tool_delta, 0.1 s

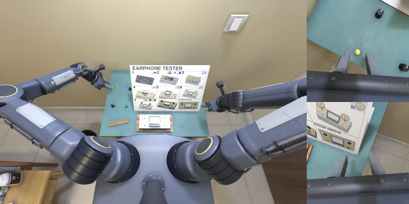R 305 659 323, -18 91 38, 91 0 41, 47. L -300 732 497, 40 90 17, 39 0 -92, 34. Base. Head 0 63. Camera 1563, 0 89 45, 100 0 0

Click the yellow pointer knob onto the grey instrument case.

R500500500 L497500521500500499500 B500500500
